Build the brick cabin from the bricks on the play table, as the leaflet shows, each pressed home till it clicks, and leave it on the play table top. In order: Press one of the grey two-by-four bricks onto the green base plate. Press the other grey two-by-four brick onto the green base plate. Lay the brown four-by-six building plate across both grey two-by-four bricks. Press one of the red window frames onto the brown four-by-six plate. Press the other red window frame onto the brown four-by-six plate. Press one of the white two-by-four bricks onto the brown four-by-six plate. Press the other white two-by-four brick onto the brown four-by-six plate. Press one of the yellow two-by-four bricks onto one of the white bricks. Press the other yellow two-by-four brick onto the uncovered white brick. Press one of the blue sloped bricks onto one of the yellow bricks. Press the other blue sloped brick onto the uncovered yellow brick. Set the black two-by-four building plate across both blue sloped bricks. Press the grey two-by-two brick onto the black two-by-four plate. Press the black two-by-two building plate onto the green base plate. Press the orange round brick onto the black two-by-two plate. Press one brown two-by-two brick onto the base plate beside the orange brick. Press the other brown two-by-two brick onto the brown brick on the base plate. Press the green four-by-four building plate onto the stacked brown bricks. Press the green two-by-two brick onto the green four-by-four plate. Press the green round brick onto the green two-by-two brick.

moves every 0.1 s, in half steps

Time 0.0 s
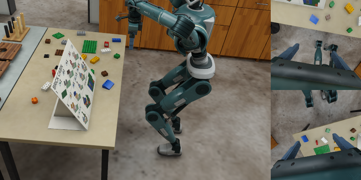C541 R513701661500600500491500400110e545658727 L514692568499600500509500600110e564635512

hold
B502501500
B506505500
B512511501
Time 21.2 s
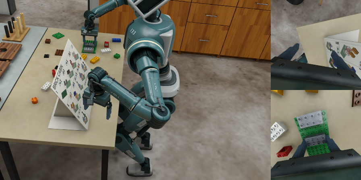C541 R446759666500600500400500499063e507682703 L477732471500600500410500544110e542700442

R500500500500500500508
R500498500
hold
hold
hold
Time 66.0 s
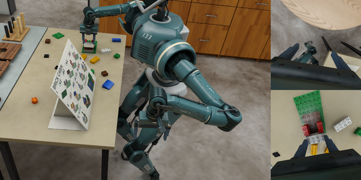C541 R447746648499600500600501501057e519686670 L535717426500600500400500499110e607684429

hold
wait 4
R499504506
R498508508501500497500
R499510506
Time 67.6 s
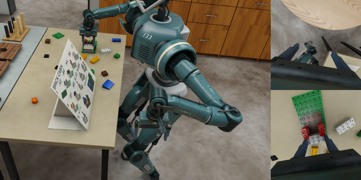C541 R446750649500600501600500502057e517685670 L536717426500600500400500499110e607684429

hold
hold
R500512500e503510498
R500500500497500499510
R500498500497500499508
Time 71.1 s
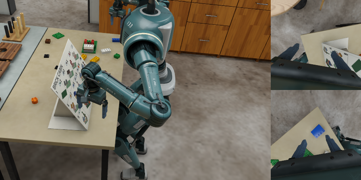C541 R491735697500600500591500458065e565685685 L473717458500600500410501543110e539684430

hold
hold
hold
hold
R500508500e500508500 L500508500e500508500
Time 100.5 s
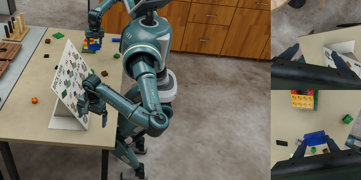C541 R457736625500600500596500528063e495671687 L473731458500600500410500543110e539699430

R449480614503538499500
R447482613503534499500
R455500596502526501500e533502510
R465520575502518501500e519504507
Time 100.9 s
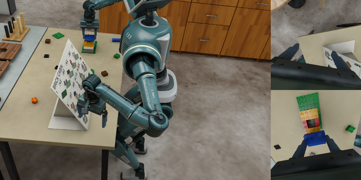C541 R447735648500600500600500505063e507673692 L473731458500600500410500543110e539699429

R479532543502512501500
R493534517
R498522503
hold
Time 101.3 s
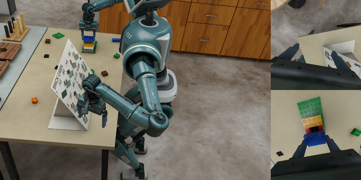C541 R446740652500600501600500501063e507675692 L473731458500600500410500543110e539699430

hold
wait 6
R501506498
R502512497
R502514497
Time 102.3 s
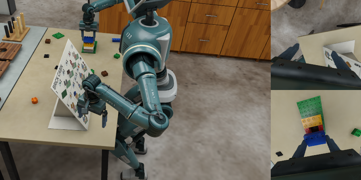C541 R446742651500600501600500501063e507675692 L473731458500600500410500543110e539699430

R501514498
R500516500
R500520500
R500524500
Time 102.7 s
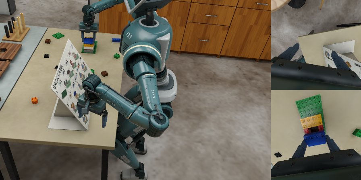C541 R446743651500600501600500501063e507675692 L473731458500600500410500543110e539698430

R500530500499500497500
R500530500
R500526500
hold
hold
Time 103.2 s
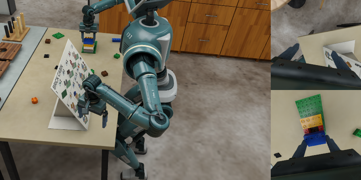C541 R446744651500600500600500501063e506676692 L474731458500600500410500543110e539698430

R500514500500500500500
R500504500500500500510
R500500500500500500508
hold
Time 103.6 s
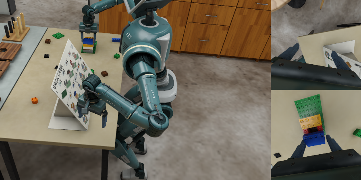C541 R446744651500600500600500501071e507676692 L473731458500600500410500543110e539699429

hold
hold
hold
R500484500
R502464504
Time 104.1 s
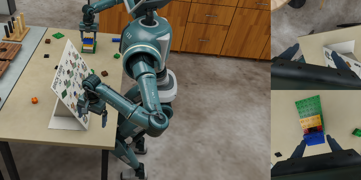C541 R446742651500600500600500501071e507676692 L473731458500600500410500543110e539699429

R514446515
R532438533500498500503
R557456557500496500500
R578484576500496500505
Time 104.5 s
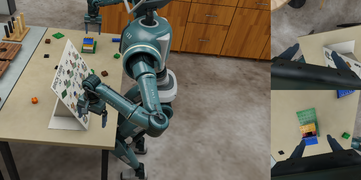C541 R455731660500600500600500503076e518677695 L473731458500600500410500543110e539699430

R588502587500496500500
R588512587503496499500e622548493
R589518590503496499500e618550481
R588520587501494498504e610550472
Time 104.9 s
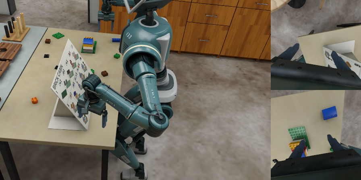C541 R475734679500600500600500506080e545687694 L473731458500600500410500543110e539699430

R586528586501494498500e598544465
R580540580
R563564563501498498500
R540580542502496501500
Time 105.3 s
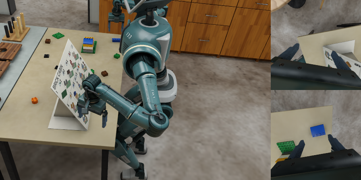C541 R491745694500600500600500509080e564694686 L473731458500600500410500543110e539699430

R518568520e516506489
R506546506e502506497
R500522500e498506499
Re497500501
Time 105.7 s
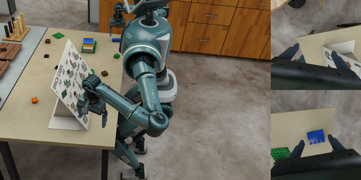C541 R492754696500600500599500510080e567695685 L473731458500600500410500543110e539699430

R498500499
hold
hold
hold
R499506497
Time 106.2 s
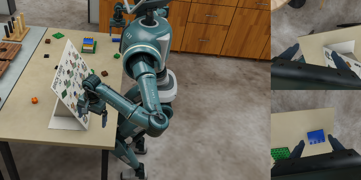C541 R492754696500600500599500510080e567695685 L473731458500600500410500543110e539699429

R500514496498500499494
R501526494
R500534496500500500496
R499528497e496506500
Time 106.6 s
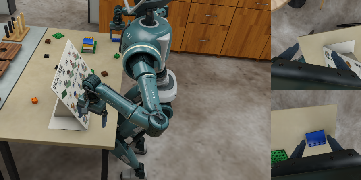C541 R492760695500600500599500510073e566694685 L473731458500600500410500543110e539699429

R499520497
R500512500
R500506500500500500483
R500504500
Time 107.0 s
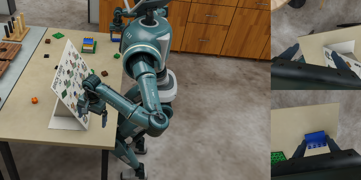C541 R492762695500600500599500510063e566695685 L473731458500600500410500543110e539698430

hold
hold
R498486499
R493466496500502500490
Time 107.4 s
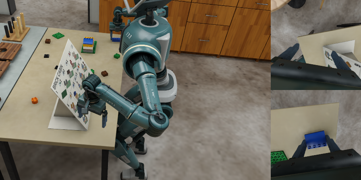C541 R492760694500600500599500510063e566695685 L473731458500600500410500543110e539698430

R475440483e482496510
R451424469500504500500e459494522
R428430453e431482534
R409444442498504499500e402470540
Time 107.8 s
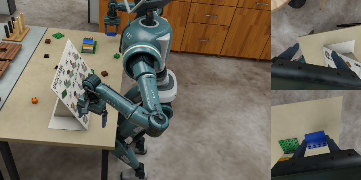C541 R479745686500600500600500508063e557693689 L473731458500600500410500543110e539699429

R400454436498506499500
R399458435500506500500
R398462433500506500500
R401468435499506502500
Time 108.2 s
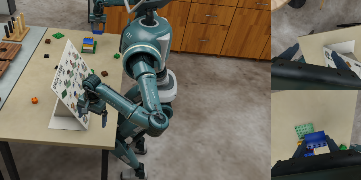C541 R457736672501600501600499503063e531682696 L473731458500600500410500543110e539698430

R414486445499504502500
R433508456
R461526475
R486532492
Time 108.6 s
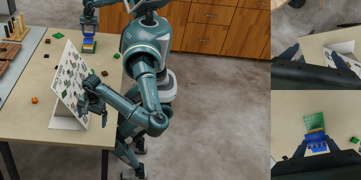C541 R444739664500600501600500501063e513675694 L473731458500600500410500543110e539698430

R498520499
R502508501500502500500
hold
R499500502500500500500
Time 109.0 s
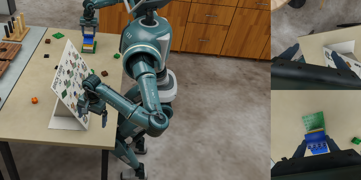C541 R445741664500600500600500501063e513676694 L473731458500600500410500543110e539698430

hold
hold
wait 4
R502504492
R505506487
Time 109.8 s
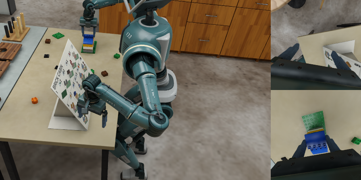C541 R445741664500600500600500501063e513676694 L473731458500600500410500543110e539698430

R503508490500498500500
R499508497
R500510500
R500512500
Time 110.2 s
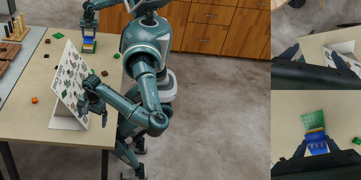C541 R445743663500600500600500502063e512676694 L473731458500600500410500543110e539698430

R500516500
R500518500
R500526500498500499500
R500530500
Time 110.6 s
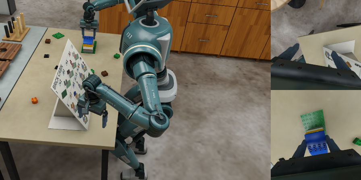C541 R445744663500600501600500502063e512676694 L474731458500600500410500543110e539698430

R500530500
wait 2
R502526501
R502520501e495496497
R500508500
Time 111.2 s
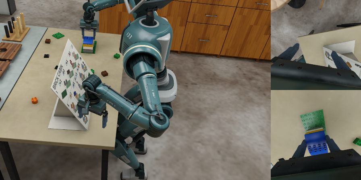C541 R445744663500600501600500502063e512676694 L474731458500600500410500543110e539698430

R500502500498500499510
R500500500500500500508
hold
hold
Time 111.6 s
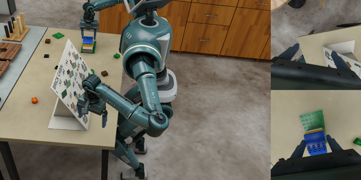C541 R445744663500600501600500502071e512675694 L473731458500600500410500543110e539699430

hold
hold
R501486498
R497470494
R485456475500502500500
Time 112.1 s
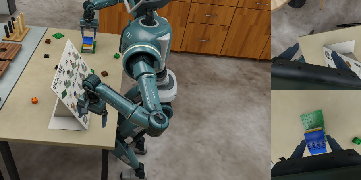C541 R445741662500600501600500502071e512675694 L473731458500600500410500543110e539698430

R473450451500504500503
R459466424498506499500
R449490405498506499504
R444508397501506498500e399468447
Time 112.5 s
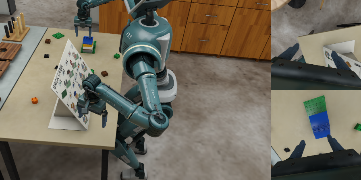C541 R436734647500600500600500498075e498669688 L473731458500600500410500543110e539698430

R444512395500506500500
R444514395499506502500
R444516397497506501504
R444514397498506499500
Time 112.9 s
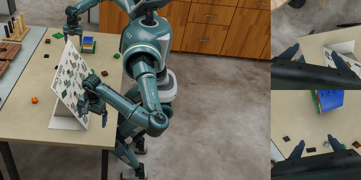C541 R423737624500600500600500493079e477666674 L473731458500600500410500543110e539698430

R444516397500506500500
R445528400499506502500
R450544408499506502500
R464564432499504502500
